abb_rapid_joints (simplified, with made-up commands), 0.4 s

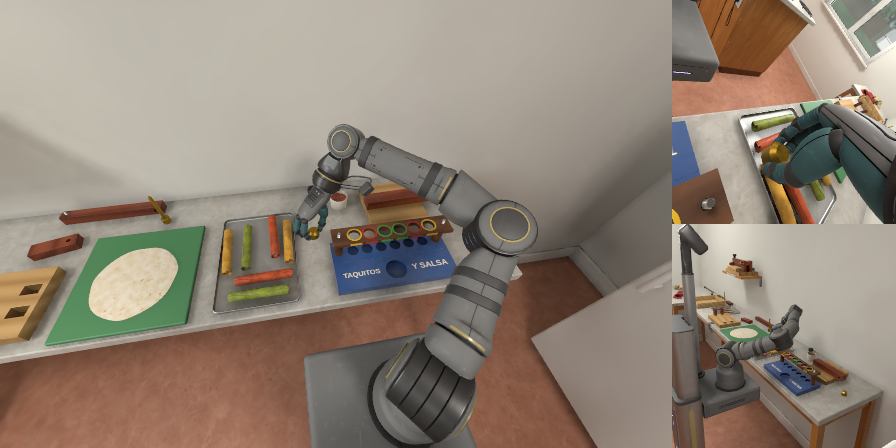R joints 51 68 99 96 -32 83 -71, 404 130 143, 0 0 -100, -48 87 0, 20, tips 13 22 104, 17 55 105, 3 54 105. Torso joints 522. Base. Head -10 50. Camera 16 145 630, 63 -11 -77, -17 -99 0
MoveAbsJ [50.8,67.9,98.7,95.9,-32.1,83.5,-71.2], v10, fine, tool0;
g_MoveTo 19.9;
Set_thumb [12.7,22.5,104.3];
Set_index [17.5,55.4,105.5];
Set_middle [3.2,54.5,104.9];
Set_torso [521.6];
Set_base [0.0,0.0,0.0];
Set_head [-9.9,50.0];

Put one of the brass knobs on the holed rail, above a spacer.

MoveAbsJ [47.7,70.8,97.7,86.4,-33.8,100.8,-89.8], v150, fine, tool0;
g_MoveTo 5.4;
Set_thumb [12.7,37.5,100.3];
Set_index [17.2,45.2,102.5];
Set_middle [3.5,49.9,103.2];
Set_base [0.0,-0.1,0.0];
Set_head [-9.8,50.0];
